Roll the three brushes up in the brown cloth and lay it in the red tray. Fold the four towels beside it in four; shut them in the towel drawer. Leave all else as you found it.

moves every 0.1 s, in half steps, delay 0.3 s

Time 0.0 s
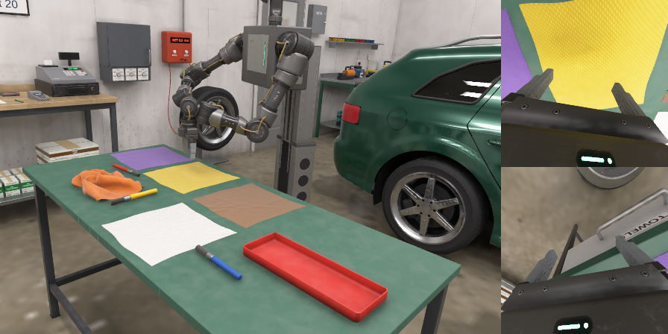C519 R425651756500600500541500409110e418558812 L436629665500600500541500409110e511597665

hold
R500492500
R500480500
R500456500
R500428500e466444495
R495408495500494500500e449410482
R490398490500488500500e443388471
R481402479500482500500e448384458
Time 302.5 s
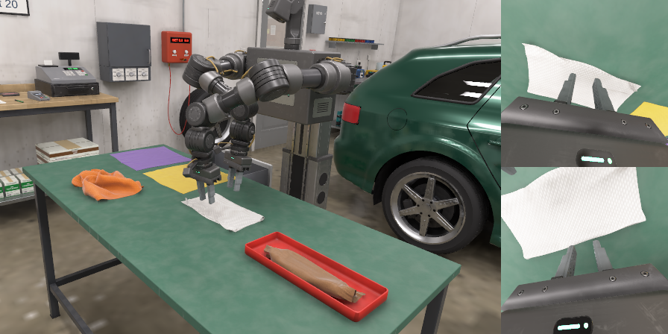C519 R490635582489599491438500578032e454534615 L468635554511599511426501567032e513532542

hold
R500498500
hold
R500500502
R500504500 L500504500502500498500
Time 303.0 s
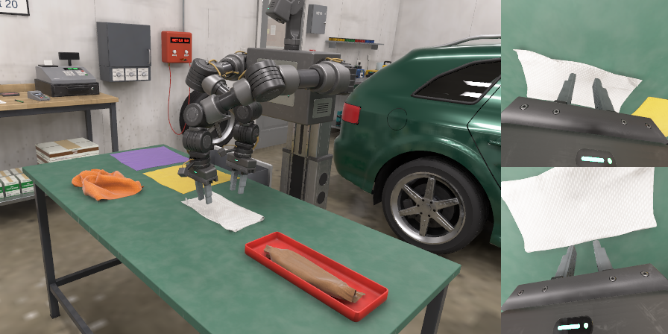C519 R492636580488599489431500572032e456537615 L466636556511599510431500573032e511532544

R498510498 L502510502
R498518498 L502518502503500497500
R498526498500500500503 L503526503505500495503
R498532498498500500500 L503532503507500492500
R498536498e501540504 L503538503507500492500
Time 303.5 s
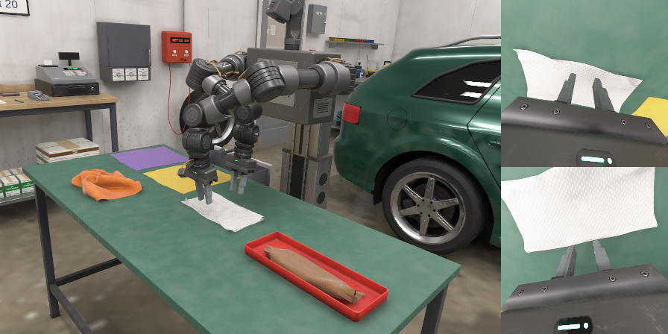C519 R492636580488599489431500573032e456537615 L467636556512599511431500573032e510533544

R498540498498500502500e501546506 L502538502505500495500e493544516
R500538500e501548506 L502538502503500497500e494550511
R500532500e501540506 L502532502
R500522500e497528507 L500522500
R500514500 L498514500500500500500
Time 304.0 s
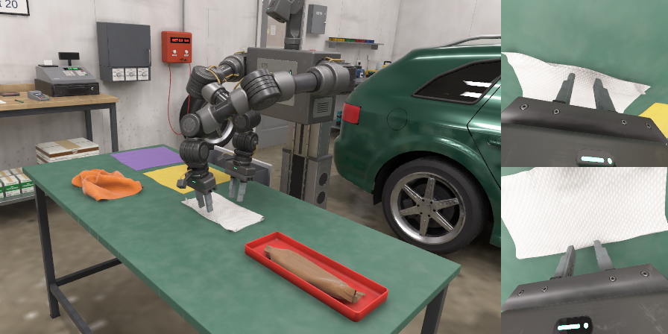C519 R492645579488599488431500573035e456547616 L467645556517597516431500573035e508543548

hold
L500504502
R500502500
R500502500500500500494 L500502500500500500494
hold
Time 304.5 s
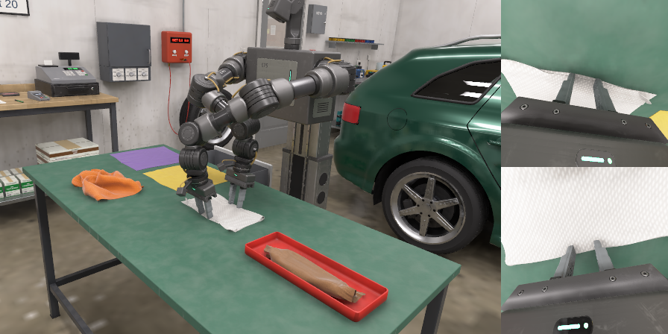C519 R492649579487598488431500573035e456551616 L467649556518597517431500573035e507546549

hold
R500502500500500500490
hold
R500502500500500500510
hold
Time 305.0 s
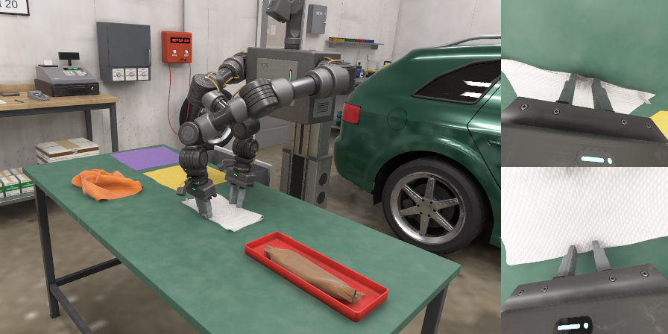C519 R492649579487598488431500573023e456551616 L467649556518597516431500573030e507546550

hold
hold
hold
R500502500500500500493 L500502500500500500496
hold
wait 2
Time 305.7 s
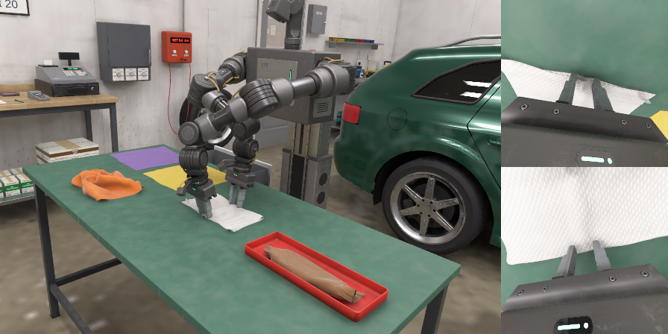C519 R492649579487598488431500572031e456551616 L467649556518597516431500573030e507546550

hold
hold
R498502500502500500496 L500502500500500500495
hold
hold
hold
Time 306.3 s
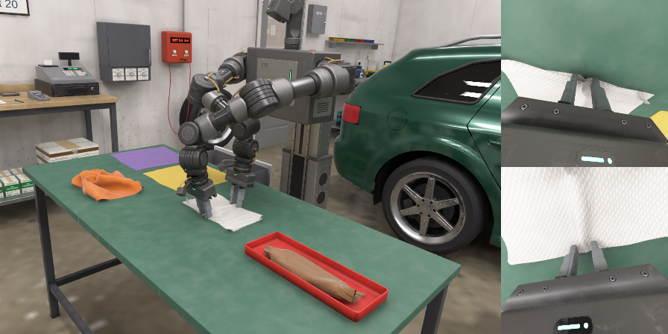C519 R492649579487598488431500572021e456551616 L467649556518597516431500573026e507546550

hold
hold
R500502500500500500495 L500502500500500500495
hold
hold
hold
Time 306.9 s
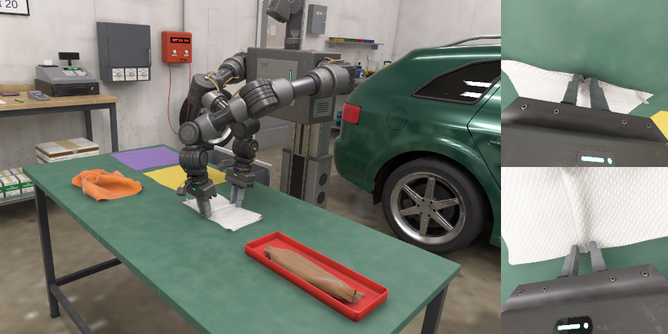C519 R492649579488599488431500572021e456551616 L467649556518597516431500573016e507546550

hold
hold
R498502500500500500496 L500502500500500500495
hold
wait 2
R500502500500500500494 L500502500500500500494
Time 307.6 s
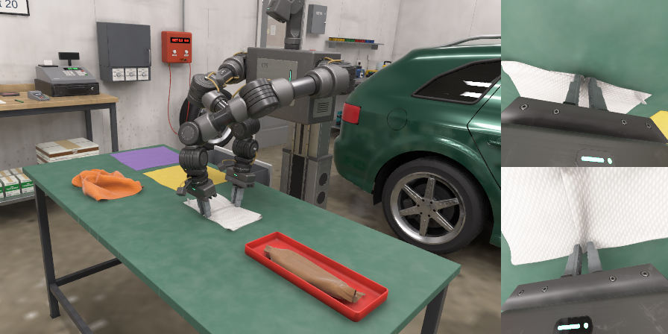C519 R492649579488599488431500572012e456551616 L467649556518597516431500573012e507546550

R500502500500500500494 L500502500500500500494
hold
hold
hold
hold
hold
